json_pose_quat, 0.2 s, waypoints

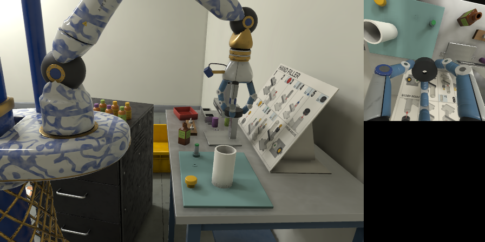R 541 1 972, 1 1 -100, 38 93 1, 48, tips 0 -31 146, 28 16 146, -28 16 146. Base. Camera 296 -801 1234, 11 93 -35, 99 -9 5
{"arm": {"position": [0.541, 0.001, 0.972], "rotation": [0.003, 0.191, 0.981, 0.003], "gripper": 0.048, "thumb": [0.000, -0.031, 0.146], "index": [0.028, 0.016, 0.146], "middle": [-0.028, 0.016, 0.146]}, "base": [0.000, 0.000, 0.000]}

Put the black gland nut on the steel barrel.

{"arm": {"position": [0.544, 0.018, 1.022], "rotation": [0.000, -0.030, 1.000, 0.007], "gripper": 0.033, "thumb": [0.000, -0.019, 0.141], "index": [0.012, 0.007, 0.140], "middle": [-0.013, 0.007, 0.140]}}
